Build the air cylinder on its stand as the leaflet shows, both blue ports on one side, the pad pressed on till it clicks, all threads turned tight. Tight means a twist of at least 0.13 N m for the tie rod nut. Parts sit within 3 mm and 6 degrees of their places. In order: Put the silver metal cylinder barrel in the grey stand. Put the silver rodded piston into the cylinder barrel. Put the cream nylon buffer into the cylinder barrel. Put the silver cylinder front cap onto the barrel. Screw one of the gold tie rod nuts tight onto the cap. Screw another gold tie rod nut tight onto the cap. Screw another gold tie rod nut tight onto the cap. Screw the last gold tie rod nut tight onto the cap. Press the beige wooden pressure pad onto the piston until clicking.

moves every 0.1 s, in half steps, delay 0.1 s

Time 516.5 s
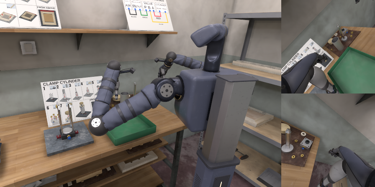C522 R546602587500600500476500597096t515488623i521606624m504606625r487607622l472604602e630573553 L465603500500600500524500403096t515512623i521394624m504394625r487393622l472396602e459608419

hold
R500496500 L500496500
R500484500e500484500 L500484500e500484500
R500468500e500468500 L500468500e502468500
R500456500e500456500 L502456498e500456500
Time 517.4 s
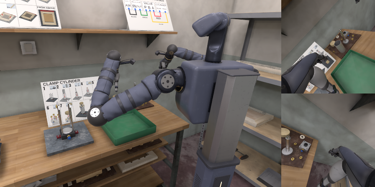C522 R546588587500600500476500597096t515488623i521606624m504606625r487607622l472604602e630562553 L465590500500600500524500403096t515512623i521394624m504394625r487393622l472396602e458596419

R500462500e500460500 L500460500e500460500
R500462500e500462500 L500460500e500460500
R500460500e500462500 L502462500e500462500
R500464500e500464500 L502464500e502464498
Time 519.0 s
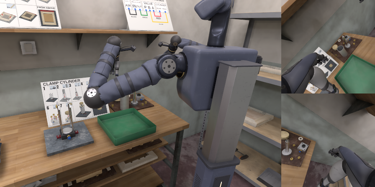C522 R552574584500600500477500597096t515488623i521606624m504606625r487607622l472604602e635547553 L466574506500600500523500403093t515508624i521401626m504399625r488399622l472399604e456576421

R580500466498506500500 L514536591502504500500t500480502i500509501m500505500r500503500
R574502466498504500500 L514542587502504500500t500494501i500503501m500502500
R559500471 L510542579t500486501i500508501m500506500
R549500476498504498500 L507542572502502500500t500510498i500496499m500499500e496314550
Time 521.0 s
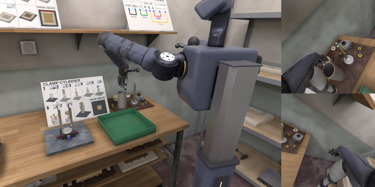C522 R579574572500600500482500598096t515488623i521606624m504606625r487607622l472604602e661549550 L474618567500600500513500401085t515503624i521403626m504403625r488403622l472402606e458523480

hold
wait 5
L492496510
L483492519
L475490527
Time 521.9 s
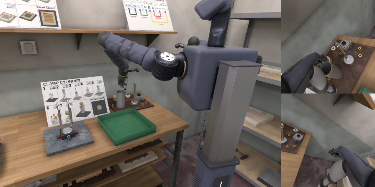C522 R579574572500600500482500598096t515488623i521606624m504606625r487607622l472604602e661549550 L473618568500600500513500401085t515503624i521403626m504403625r488403622l472402606e459522481

L470488533
L475490529
L481492523
L485494515
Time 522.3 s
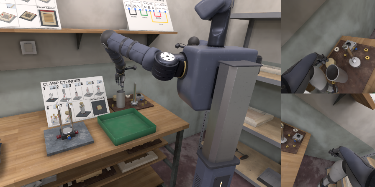C522 R579574572500600500482500598096t515488623i521606624m504606625r487607622l472604602e661549550 L468615574500600500513500401085t515503624i521403626m504403625r488403622l472402606e461521485

L490496510
hold
hold
hold
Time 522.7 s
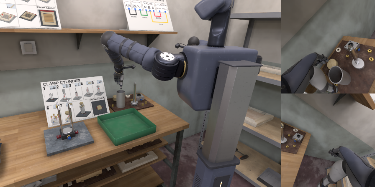C522 R579574572500600500482500598096t515488623i521606624m504606625r487607622l472604602e661549550 L465615577500600500513500401085t515503624i521403626m504403625r488403622l472402606e461523486

R502504500e498510500 L500504500
R500518500e498524500 L500516500e498520498
R500534500e498536500 L500534500e498536498
R500544500e500544500 L500546500e500544500
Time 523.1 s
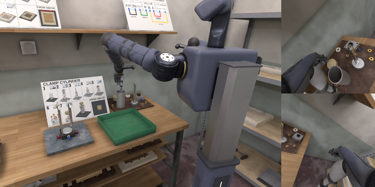C522 R579576572500600500482500598096t515488623i521606624m504606625r487607622l472604602e661551550 L465616577500600500513500401085t515503624i521403626m504403625r488403622l472402606e461525486

R500550500e500546500 L500552500e500546502
R500548500e500542500 L500548500e502542504
R500540500e500540500 L500540500e500540500
R500528500e498534502 L500526500e498536496
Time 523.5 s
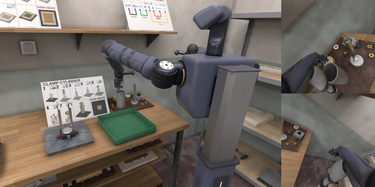C522 R579587572500600500482500598096t515488623i521606624m504606625r487607622l472604602e661561549 L465627577500600500513500401085t515503624i521403626m504403625r488403622l472402606e461534486

R500512500e496522502 L500512498
Re498504500 Le500504498
hold
L500500500500502500500
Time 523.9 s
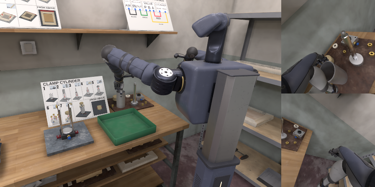C522 R578590572500600500482500598096t515488623i521606624m504606625r487607622l472604602e661566550 L465631577500600500513500401085t515503624i521403626m504403625r488403622l472402606e461539485

hold
Lt500494500i500504500m500504500r500504500
Lt500487500i500511500m500512500r500512500l501507503
Li500511500m500512500r500512500
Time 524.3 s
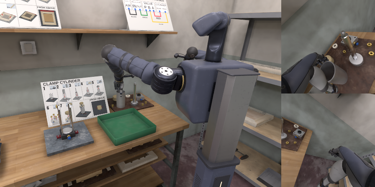C522 R579590572500600500482500598096t515488623i521606624m504606625r487607622l472604602e661565550 L465631577500600500512500401083t515502624i521404626m504404625r488404622l472402606e461539485

Lt500495500i500504500m500505500r500505500l501508503
Lt500493500i500502500m500501500r500504500l500505501
Lt501474497i500512499m500506499l500506501
Lt503458491i499521498m500511498
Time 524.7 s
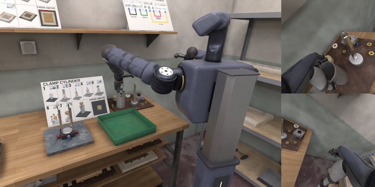C522 R579590572500600500482500598096t515488623i521606624m504606625r487607622l472604602e661565550 L465631577500600500512500401065t515493624i521412626m504413625r488414622l473411609e461539485

Li499522498m500512498
Lt502465492i499521498m501514498r500503500l500503500
Lt501473495i499517499m501511499
Lt501480497i499513499m501509499
Lt500486499i499510500m501507499
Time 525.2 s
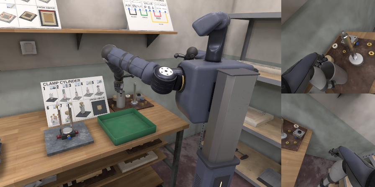C522 R579590572500600500482500598096t515488623i521606624m504606625r487607622l472604602e661565550 L465631577500600500512500401062t515489624i521412625m504412625r488419622l473417610e461539485

Lt500490499i500508500m501506499
Lt500493500i500506500m500505500
Lt500494500i500505500
Lt500490500i499507500m500506500
Lt501484499i499509500m501507499
Lt501478498i499512500m501508499
Lt501477497i499513500
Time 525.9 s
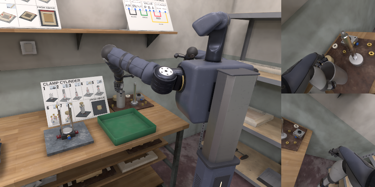C522 R579590572500600500482500598096t515488623i521606624m504606625r487607622l472604602e661565550 L465631577500600500512500401062t515490625i521413626m504413625r488419622l473417609e461539485

Lt501478497
Lt501479498
Lt501480498i499512500
Lt501481498i499512499
R500490500e500490500 L500490500e502488500
R500474500e500476500 L502474500e502472500
R502458498e498462500 L502456500e500460498
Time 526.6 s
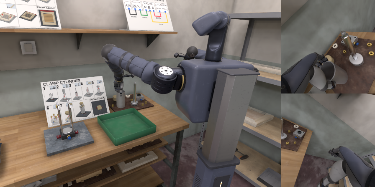C522 R578589572500600500482500598096t515488623i521606624m504606625r487607622l472604602e661565550 L465630577500600500512500401062t515490625i521413625m504413626r488419622l473417609e461539485

R502450496e498456500 L502444498t501483498i499511500e498454494
R502456498e498458500 L500450498t500484498i499510500m500507499e498458496
R500460500e498460500 L500456500e500460500
R500462500e500460500 L500460500e500460500
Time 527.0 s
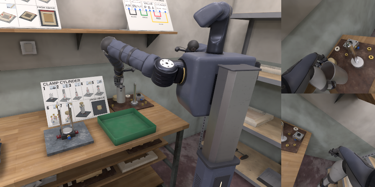C522 R579579572500600500482500598096t515488623i521606624m504606625r487607622l472604602e660556550 L465619576500600500512500401063t515490624i521413625m504413626r488419622l473417609e461529485

R500462500e500460500 L500460500t501485499m501507499e500460500
R502472498e502466500 L502470500i500509500e502466504
R502486498e502482498 Le502480506
hold
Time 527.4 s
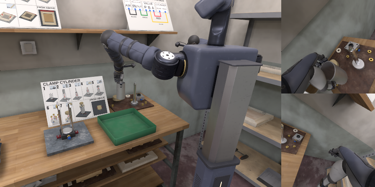C522 R579572572500600500482500598096t515488623i521606624m504606625r487607622l472604602e661547550 L465612577500600500512500401063t515491624i521413625m504413625r488419622l473417609e461521485

L500498500
hold
hold
L498478494
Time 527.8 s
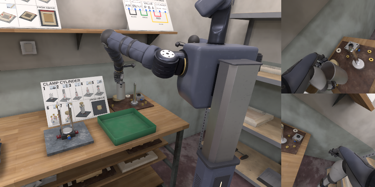C522 R579572572500600500482500598096t515488623i521606624m504606625r487607622l472604602e661547550 L465612577500600500512500401063t515491624i521413625m504413625r488419622l473417609e461520485

L495458488500498500500
L481444469
L467440446500496500500
L455440428500494500500
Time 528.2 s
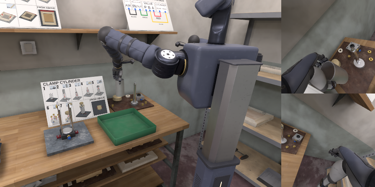C522 R579572572500600500482500598096t515488623i521606624m504606625r487607622l472604602e661547550 L462603572500600500513500401063t516491624i521413625m504413625r488419622l473417609e459517480

L450444417500494500500t500484499i499510500
L448450411498494500500
L446456411498494500500
L446460411500494500500t500483498
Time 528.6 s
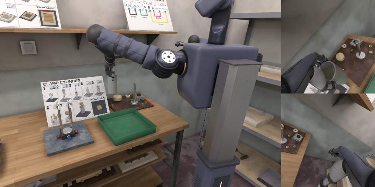C522 R578572572500600500482500598096t515488623i521606624m504606625r487607622l472604602e661547550 L451592554500600500518500402063t515491624i521413626m504413625r488419622l473417609e452515458

L446462411500494500500t500481498
L444462409498496500500m501507499
L444464409498496500500t501482498
L446468411498496500500e509674436
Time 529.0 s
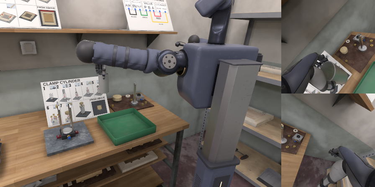C522 R579572572500600500482500598096t515488623i521606624m504606625r487607622l472604602e661547550 L439583534500600501522501403062t515491624i521413626m504413625r488419622l473417609e448530433

L446470411498494500500e522650463
L442470407496492502500e525602473
L443468405496494502500e523568477
L443470403498494500500e519544481
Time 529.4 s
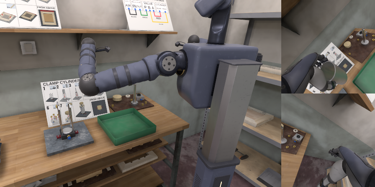C522 R578572572500600500482500598096t515488623i521606624m504606625r487607622l472604602e661547550 L427577515500600501527501404062t515490624i521413626m504413625r488419622l473417609e451562423

L441470403498494500500
L441472405498494500500t501483498
L440474407498494500500
L442478407498494502500
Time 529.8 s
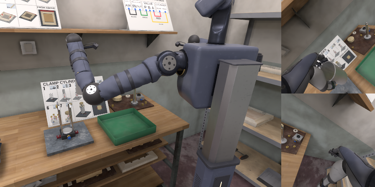C522 R579572572500600500482500598096t515488623i521606624m504606625r487607622l472604602e661547550 L415571494501600501531501405062t515491624i521413626m504413625r488419622l473417609e455571419

L444482407498494502500
L448488415498494500500t501484499
L456496426498496500500
L465508442
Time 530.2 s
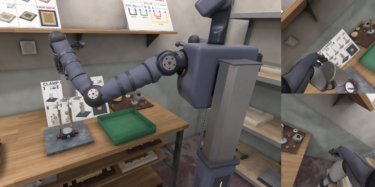C522 R579572572500600500482500598096t515488623i521606624m504606625r487607622l472604602e661547550 L403569475501600501535501406063t515491624i521413626m504413625r488419622l473417609e457573418

L476516461498498502500
L487518479t501482498
L496514492
L500506498
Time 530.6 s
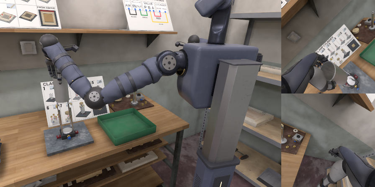C522 R578572572500600500482500598096t515488623i521606624m504606625r487607622l472604602e661547550 L399573468500600501536501407063t515491624i521413626m504413625r488419622l473417609e458574416

hold
hold
hold
Lt501484498
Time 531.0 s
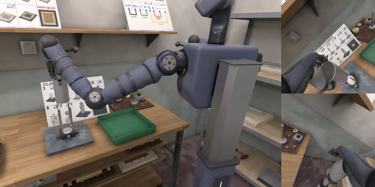C522 R579572572500600500482500598096t515488623i521606624m504606625r487607622l472604602e661547550 L399573468500600500536500407062t515491624i521413626m504413625r488419622l473417609e458575416

hold
L502498500
hold
Lt501485499i499509499
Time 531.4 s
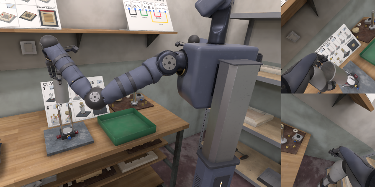C522 R579572572500600500482500598096t515488623i521606624m504606625r487607622l472604602e661547550 L399573468500600500536500407063t515491624i521413626m504413625r488419622l473417609e458575416

Lm500506499
L502500500t501486499
L502506500500500498500t501487499i499507500
L504512500t501488499
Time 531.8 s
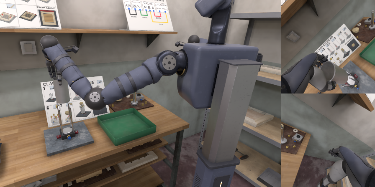C522 R579572572500600500482500598096t515488623i521606624m504606625r487607622l472604602e661547550 L399574468500600500536500407063t516491624i521413625m504414625r488419622l473417609e458575416

L502516500t500489500m501505500
L502516498
L500512498i499506500
L500508500t500485499i499508500
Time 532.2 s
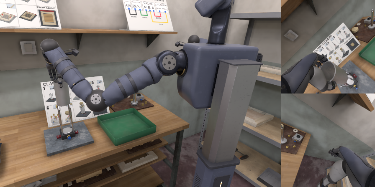C522 R579572572500600500482500598096t515488623i521606624m504606625r487607622l472604602e661547550 L399577468501600500536500407063t516492624i521414625m504414626r488419622l473417609e459577416

Lt500481498i499510500m501506499
Lt500480498i499511500m501507499
hold
Lt501482498i499510500
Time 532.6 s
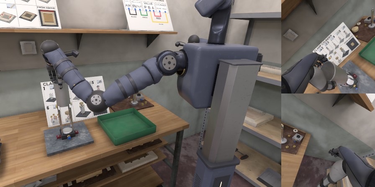C522 R579572572500600500482500598096t515488623i521606624m504606625r487607622l472604602e661547550 L399578468501600500536500407063t515491624i521413625m504413626r488419622l473417609e460578416

Lt501483499
hold
L502496500
Lt501483498
Lt501481498i499511500
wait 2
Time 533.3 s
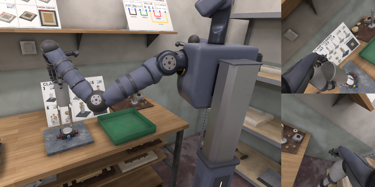C522 R579572572500600500482500598096t515488623i521606624m504606625r487607622l472604602e661547550 L399578468501600500536500407062t515491625i521413626m504413626r488419622l473417609e460578416

L502516498
L502538498e515520489
L502560500e521528487
L500574500
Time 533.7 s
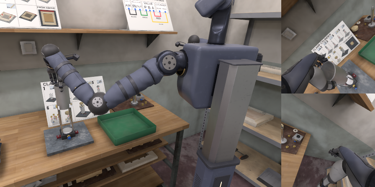C522 R579572572500600500482500598096t515488623i521606624m504606625r487607622l472604602e661547550 L399584468500600500536500407062t515491625i521413626m504413626r488419622l473417609e461580415

L500584500
L500586500
L502582500
L502578500t500480498m500508499
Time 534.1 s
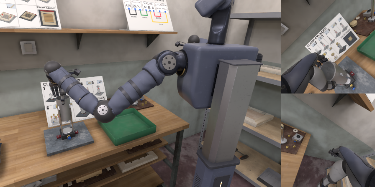C522 R578572572500600500482500598096t515488623i521606624m504606625r487607622l472604602e661547550 L399603468501600500536500407062t515491625i521413626m504413626r488419622l473417609e467588413

L502566500
L500554500
L500540500
L500528500i500512500
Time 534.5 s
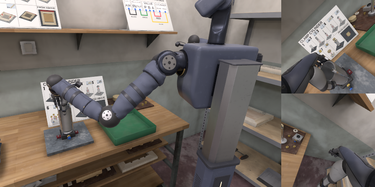C522 R579572572500600500482500598096t515488623i521606624m504606625r487607622l472604602e661547550 L399617468501600500536500407062t515490625i521413626m504413626r488419622l473417609e472594413

L502518500
L502512500
Lt501479497i499512499
hold
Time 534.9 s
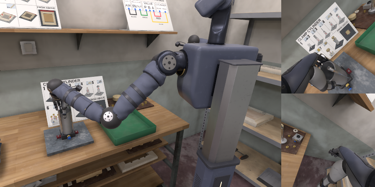C522 R579572572500600500482500598096t515488623i521606624m504606625r487607622l472604602e661547550 L399621468501600500536500407062t515490624i521413626m504413626r488419622l473417609e473595414

hold
Lt501489499i500506500m501504499
L502496498t500500501i500500501m500501500
L502480498t500501500i500499500m500499500r500498500l500498500
L502460500t500502500i500498500m500497500r500497500l500497500
L500432500t500503500i500496500m500496500r500495500l500496500
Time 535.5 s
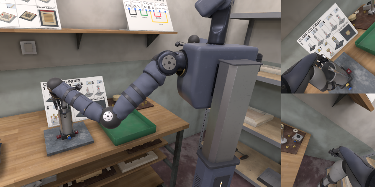C522 R578572572500600500482500598096t515488623i521606624m504606625r487607622l472604602e661547550 L399618468501600500536500407066t515493625i521412626m504412626r488418622l473416609e473595413

L504414502t500509500i500492500m500493500r500488500l500492498
L515410519t500508500i500495500m500495500r500489500l500493498
L528418537500502500500i500499500
L545438558500506500500t500501500
